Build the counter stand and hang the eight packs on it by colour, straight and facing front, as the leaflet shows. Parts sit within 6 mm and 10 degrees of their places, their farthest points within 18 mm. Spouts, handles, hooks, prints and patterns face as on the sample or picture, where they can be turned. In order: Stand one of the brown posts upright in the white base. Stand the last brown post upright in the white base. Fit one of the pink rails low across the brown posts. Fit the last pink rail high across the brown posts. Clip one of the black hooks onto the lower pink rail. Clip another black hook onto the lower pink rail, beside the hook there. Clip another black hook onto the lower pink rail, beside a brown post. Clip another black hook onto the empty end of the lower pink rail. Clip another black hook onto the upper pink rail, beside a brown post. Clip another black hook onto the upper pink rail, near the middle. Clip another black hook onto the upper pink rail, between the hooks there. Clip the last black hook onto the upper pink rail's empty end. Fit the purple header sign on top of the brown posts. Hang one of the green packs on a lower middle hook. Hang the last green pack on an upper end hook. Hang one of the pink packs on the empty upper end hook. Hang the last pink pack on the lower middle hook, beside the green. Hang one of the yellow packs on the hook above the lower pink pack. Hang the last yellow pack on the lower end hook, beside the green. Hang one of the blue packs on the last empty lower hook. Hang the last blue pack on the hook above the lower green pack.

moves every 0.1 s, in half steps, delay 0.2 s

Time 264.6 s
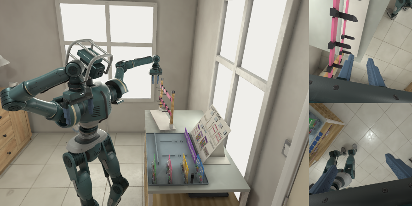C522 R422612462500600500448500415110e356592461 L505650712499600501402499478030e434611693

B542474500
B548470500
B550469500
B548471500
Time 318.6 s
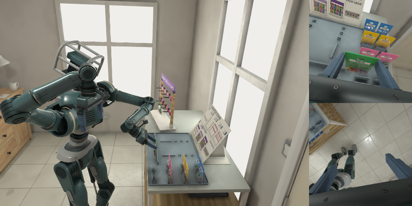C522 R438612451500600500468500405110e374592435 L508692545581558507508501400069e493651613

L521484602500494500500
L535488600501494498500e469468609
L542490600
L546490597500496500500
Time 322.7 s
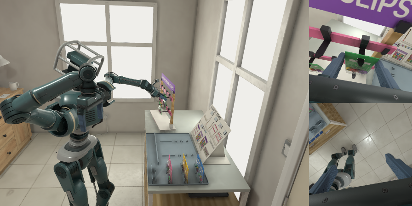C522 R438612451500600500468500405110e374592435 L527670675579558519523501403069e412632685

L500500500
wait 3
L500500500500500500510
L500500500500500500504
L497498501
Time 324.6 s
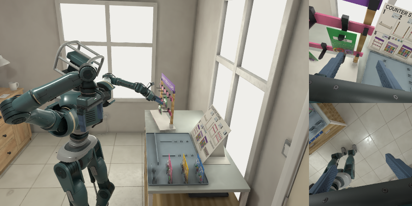C522 R438612451500600500468500405110e374592435 L519673654581556517520501402076e415635685

L529540404502504497500
L520538403501504496500
L514536402
L505534401499502497500e612506461
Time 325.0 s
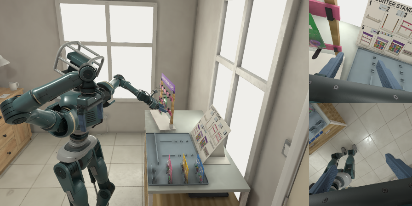C522 R438612451500600500468500405110e374592436 L526681634583554516518501402076e437637683

L498532401501504498500e607506450
L490528398502504497500
L485526399501504496500
L477524401499504497500
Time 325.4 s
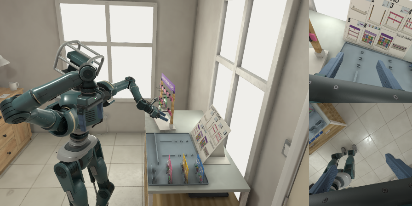C522 R438612451500600500468500405110e374592435 L527688613584552514516501401076e461639672

L471522402499504497500
L469520401
L472520400501504498500e570530397
L478522399502504497500e561530392
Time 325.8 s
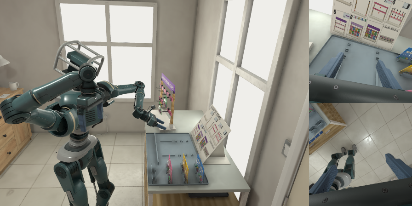C522 R438612451500600500468500405110e374592435 L522693592586549512513501401076e478645655

L486526397501504496500
L495530399499504497500
L500530397499504497500
L501530400501504496500
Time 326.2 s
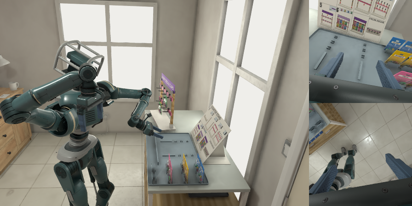C522 R438612451500600500468500405110e373592435 L518698570588547510511501401076e489652632

L500530405501504496500
L502528410501504498500
L501526415501504498500
L502524425499504497500
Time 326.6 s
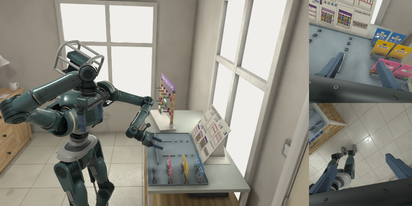C522 R438612451500600500468500405110e373592435 L518704550589544508508502400076e491659611

L501520436499504497500
L500516452
L501510469
L501504484
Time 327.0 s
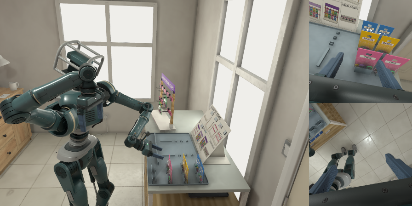C522 R438612451500600500468500405110e373592435 L518709534590542506506502400076e489663598

hold
L499500497500502500500
hold
hold
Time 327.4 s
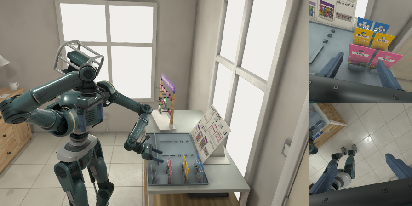C522 R438612451500600500468500405110e373592435 L518710531590542506506502400076e488664596

L504502501
L509506501
L521510502
L529514503
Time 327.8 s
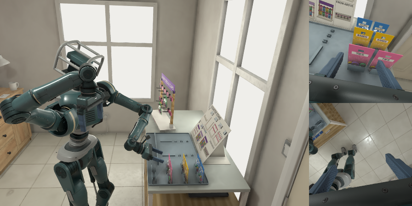C522 R438612451500600500468500405110e373592435 L519711531590542505505502400076e489664597

L535516501e503494502
L535516501
L531512501
L522510503
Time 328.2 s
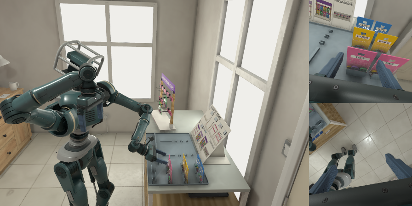C522 R438612451500600500468500405110e374592435 L526714531590542506505502400076e489663597

L513508502
hold
L503502499
L500500500500500500496
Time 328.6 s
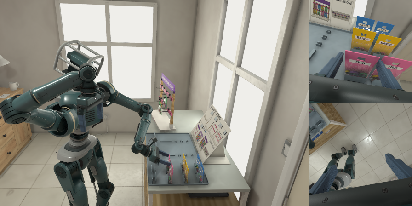C522 R438612451500600500468500405110e374592435 L530716532590542506505502400076e489663597

L500500500
L500500500500500500496
L500500500500500500496
hold
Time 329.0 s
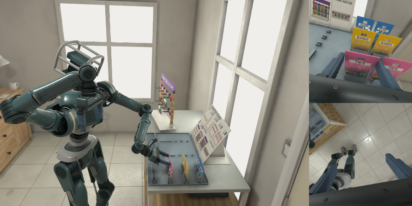C522 R438612451500600500468500405110e374592435 L530716532590542506505502400071e489664597

L500500500500500500496
hold
L500500500500500500496
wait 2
L500492500500500500506
L500482500
L500464500
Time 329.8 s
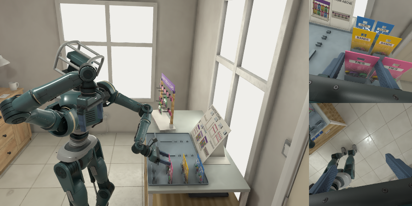C522 R438612451500600500468500405110e374592435 L530715532591542506505502400069e489663597

L501450503
L497442515
L495444530
L491454554500498500500
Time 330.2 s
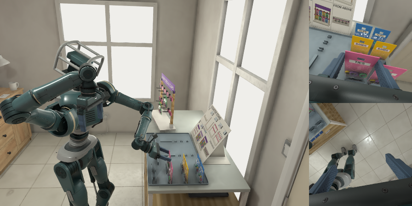C522 R438612451500600500468500405110e374592435 L529706533590542505505502400069e491659600

L488466576
L485474596500498500500
L482480603500496500500e495476595
L481484605e488476595
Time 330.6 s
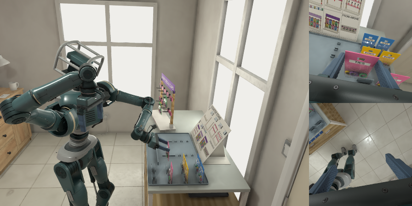C522 R438612451500600500468500405110e374592435 L527697548590543506506502400069e492654615

L483484606500496500500e479478598
L485486607500496500500e469480602
L486486608500496500500e461474603
L494490608
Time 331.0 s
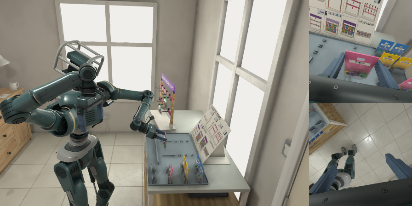C522 R438612451500600500468500405110e373592435 L523694570590543508508501400069e488649637

L502494606500496500500
L511498608
L516500606500496500500
L517502609
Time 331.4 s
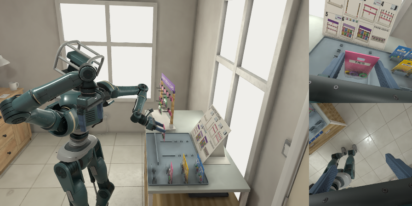C522 R438612451500600500468500405110e373592435 L523692593590543510510501401069e475644659

L512500609500496500500
L504496610
L497490606
L490486606502498501500
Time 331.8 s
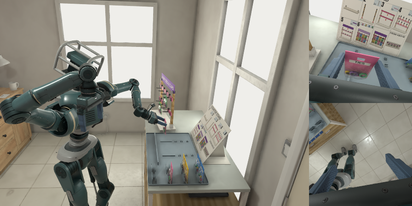C522 R438612451500600500468500405110e373592435 L525692617589544512513501401069e454639676

L485484607
L477480604500496500500e375486530
L468476603e372488516
L461472599
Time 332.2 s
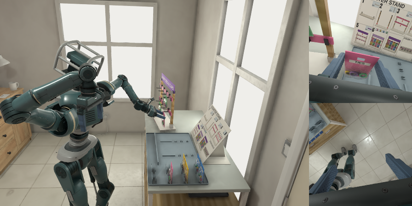C522 R438612451500600500468500405110e374592435 L522689639589544513514502401069e429635684

L455470597500498500500
L453468594500496500500
L451468592500496500500
L455468595500496500500
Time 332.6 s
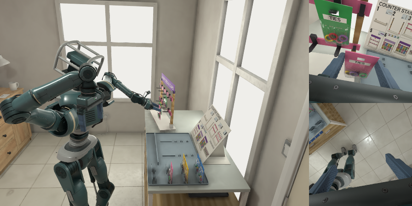C522 R438612451500600500468500405110e374592435 L513683660588544515516501401069e403629684

L459470595
L466474600500498500500
L471478603500496500500
L477482604
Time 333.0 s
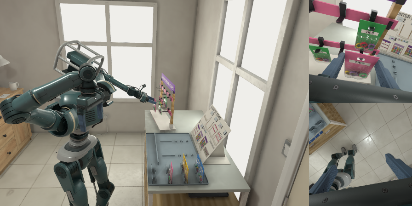C522 R438612451500600500468500405110e374592435 L504676680588544517518501402069e388620678

L481484605500496500500
L482484608
L483482606
L483482606500496500500
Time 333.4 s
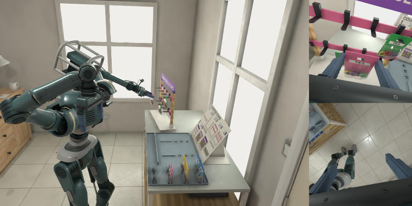C522 R438612451500600500468500405110e374592435 L499673703587545519520501402069e386615676

L486484601e523492508
L498486590e533494512
L510490576503498499500e541500515
L525494553e542506516
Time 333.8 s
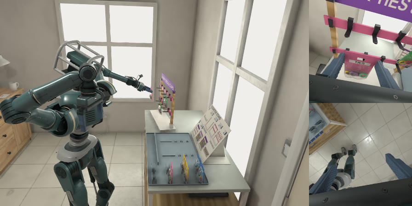C522 R438612451500600500468500405110e373592435 L497669725587545520522501402069e391613677

L534498532500498500500
L531500518
L521500509
L511500502
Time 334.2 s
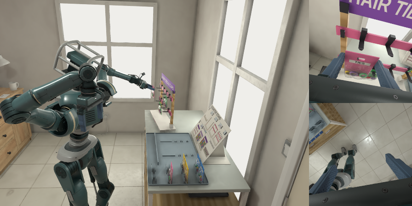C522 R438612451500600500468500405110e373592435 L503668733587545521523501403069e400614680

hold
hold
hold
L504500501
L508500503
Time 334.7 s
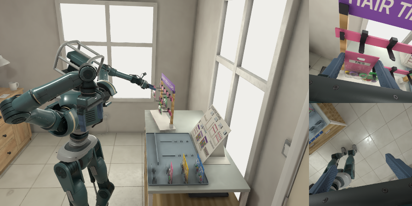C522 R438612451500600500468500405110e373592435 L504668733587545521523501403069e401615681

L516500505
L520502506
L523504505
L523506505
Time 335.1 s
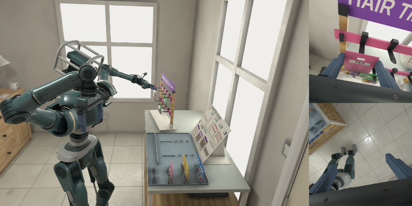C522 R438612451500600500468500405110e373592435 L507668734587545521523501403069e404615681

L523506505
L523506505
L517504504
L511502502
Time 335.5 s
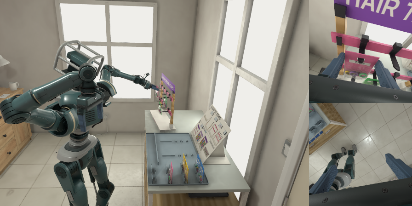C522 R438612451500600500468500405110e373592435 L512670735587545521523501403069e408617682

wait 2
L500500500
hold
L500500500500500500510
L500500500500500500504
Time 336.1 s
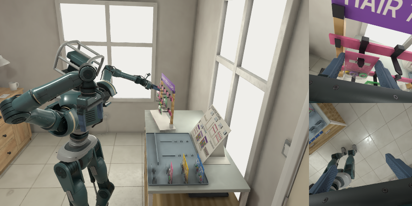C522 R438612451500600500468500405110e373592435 L513670736587545521523501403069e410617683

hold
L496498499
L488494497
L476490494
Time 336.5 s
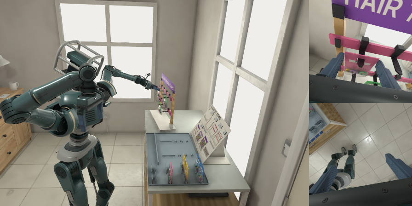C522 R438612451500600500468500405110e373592435 L513670736587545521523501403073e409617683

L462488489500502500505
L453490476
L453494459
L465504436
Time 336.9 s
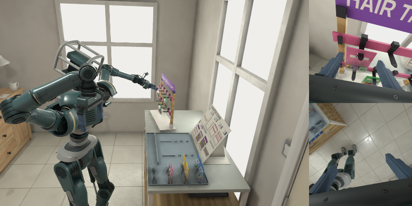C522 R438612451500600500468500405110e374592435 L506668733587545521522502403078e402614681

L481514416501502503500
L497518402
L507520395499502502500
L511522392499504502500
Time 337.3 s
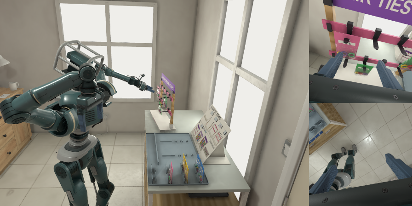C522 R438612451500600500468500405110e374592435 L501670716587546520522502402078e392613677

L511522392
L512520391499502502500
L512522391498502503500
L516524391499504504500e520520513
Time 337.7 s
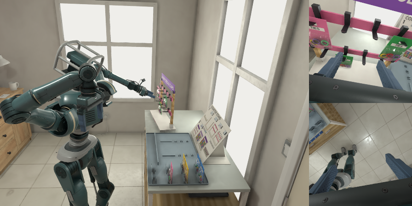C522 R438612451500600500468500405110e374592435 L503674693587546519520502402078e389615677

L522528397
L530532400499504502500
L538534403499504502500
L542536403
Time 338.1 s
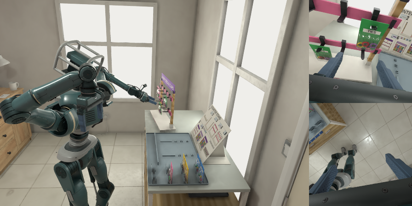C522 R438612451500600500468500405110e373592435 L508680671586548517518502402078e396621681

L544538404501502503500
L544538404
L539536404499502502500
L533532399499504502500
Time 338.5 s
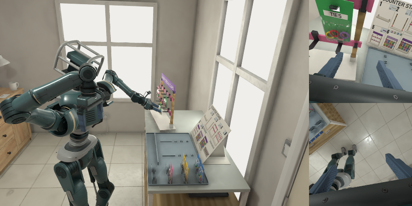C522 R438612451500600500468500405110e373592435 L517688650586549515516502401078e418629685

L526528398
L519524395499502502500
L511520392499502502500
L504516392501502503500
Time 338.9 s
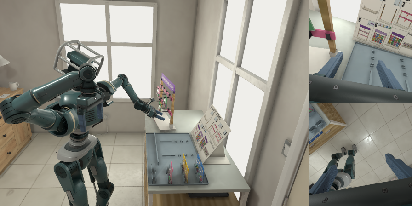C522 R438612451500600500468500405110e373592435 L523694628586550513514502401078e442637681

L496512392501502503500e606532438
L489508390
L483504391499502502500
L475504393
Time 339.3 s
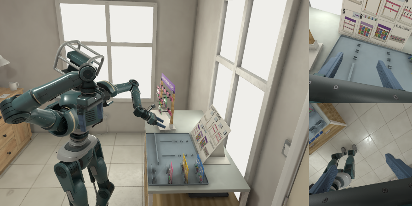C522 R438612451500600500468500405110e373592435 L522696605585551513513502401078e465644668

L472500393499504502500
L475502393
L482506393501502503500e561528392
L489510390501504503500
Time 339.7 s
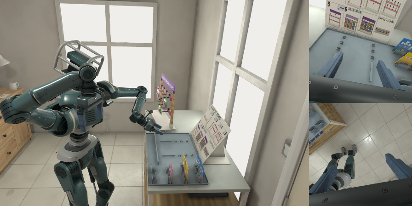C522 R438612451500600500468500405110e373592435 L517697582585552511511502401078e481652649

L497512388499504502500
L502518391
L506518392499502502500
L509520391501504503500
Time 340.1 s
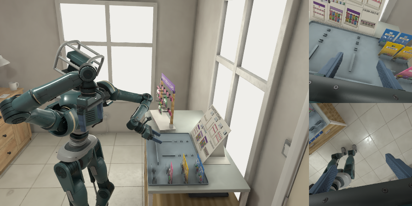C522 R438612451500600500468500405110e373592435 L516700559584553509510502400078e489658625

L509520391499504502500
L509520396499504502500
L509520398499504502500
L509518406499504502500
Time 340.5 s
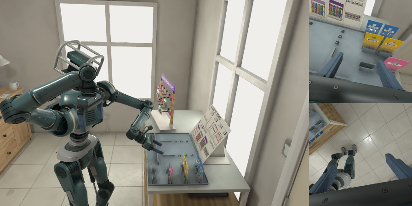C522 R438612451500600500468500405110e373592435 L518704536584554508508502400078e490662603

L507516413
L507514423499502502500
L506512437
L504508457499502502500
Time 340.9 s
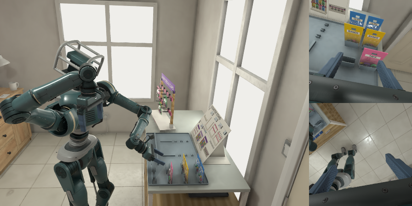C522 R438612451500600500468500405110e373592435 L520707517583555507507502400078e486664586

L503504473
L503502488
hold
hold
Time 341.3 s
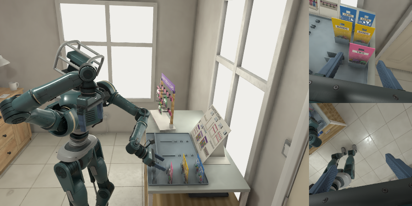C522 R438612451500600500468500405110e373592435 L520709510583555506506502400078e484664580

hold
L504502501499502502500
L511504502499502504500
L519512503500502507500
L529518503500500507500
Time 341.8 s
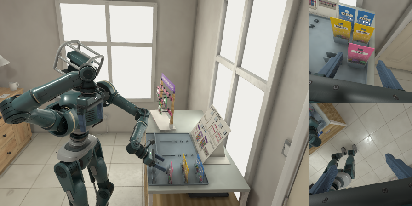C522 R438612451500600500468500405110e373592435 L521709511582557505505502400078e484664581

L534522503498500506500
L533522500
L528518501
L521514502
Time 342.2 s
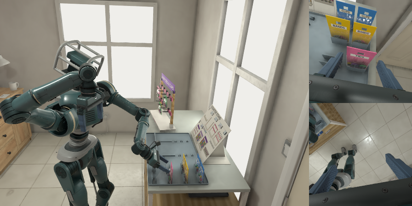C522 R438612451500600500468500405110e373592435 L528714511580560504505501400078e484665582

L513508502
L507504500
L503502499
hold
